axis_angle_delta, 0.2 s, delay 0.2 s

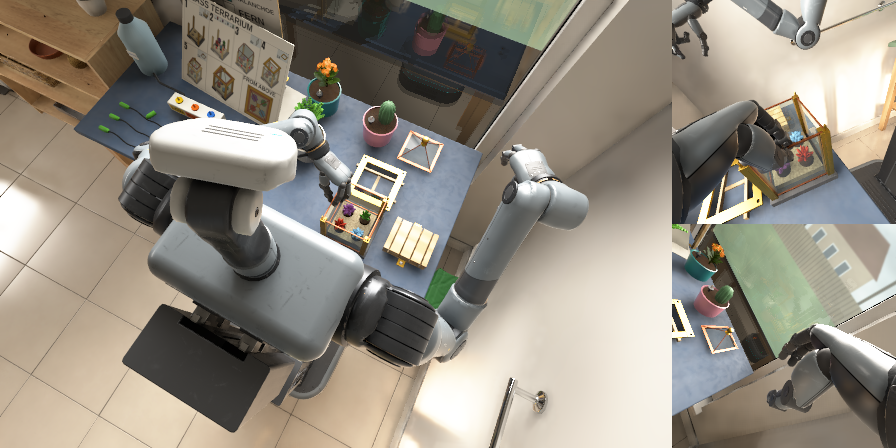R 543 -341 1174, 33 -8 -94, 80 54 24, 51, tips 17 13 123, 27 80 124, 6 80 124, -13 40 66. L 354 31 999, -33 -15 -93, -4 99 -15, 0, tips 16 -39 123, 24 -54 125, 6 -54 124, -14 -43 56. Base. Camera -15 -147 1924, 31 14 -94, 47 -88 3

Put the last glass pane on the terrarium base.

right position: 0.0 0.0 0.0; gripper: 5.1; thumb: 0.0 -0.1 0.0; index: 0.0 0.0 0.0; middle: 0.0 0.0 0.0; ring: 0.0 0.0 -0.1
left position: 0.0 0.0 0.1; gripper: 0.5; thumb: 0.0 0.4 -0.1; index: 0.0 -0.4 -0.1; middle: 0.0 -0.4 -0.1; ring: 0.0 0.0 0.0
base: 0.0 0.0 0.0
